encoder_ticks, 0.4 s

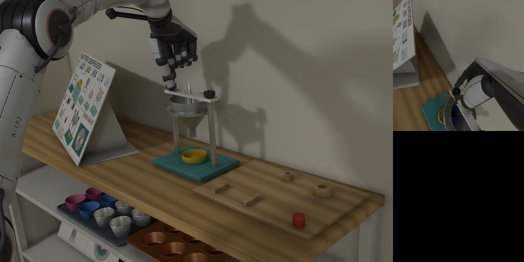R joints -46 35 56 -13 61 -23, 577 583 231, 0 0 -100, 63 78 0, 8, tips 10 45 176, 25 85 178, 10 63 100, -14 58 89, -31 58 80. Torso joints 490. Camera 171 -675 539, 33 88 -33, 92 -38 -8
1525,2441,2687,1904,2742,1788,8,10,45,176,25,85,178,10,63,100,-14,58,89,-31,58,80,490

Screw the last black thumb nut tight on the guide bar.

1526,2440,2688,1897,2744,1794,14,22,40,177,22,91,178,10,63,99,-14,58,88,-30,58,79,490
